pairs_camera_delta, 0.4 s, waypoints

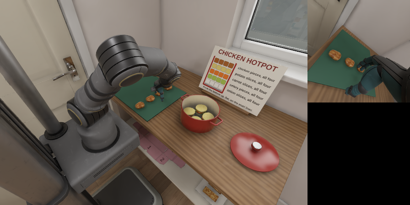R 28 -38 809, 5 74 67, -35 -61 71, 61, tips 13 3 105, 18 76 106, 3 76 105. Base. Camera 625, -4 -74 -67

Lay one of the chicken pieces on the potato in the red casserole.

position x=-104 y=+4 z=+61 rotation rx=-0.6 ry=-11.3 rz=-9.8 grip=+1 thumb thumb_x=+0 thumb_y=+0 thumb_z=+0 index index_x=+0 index_y=-1 index_z=+0 middle middle_x=+0 middle_y=+0 middle_z=+0 | base forward=+0 left=+0 turn_left=+0.0
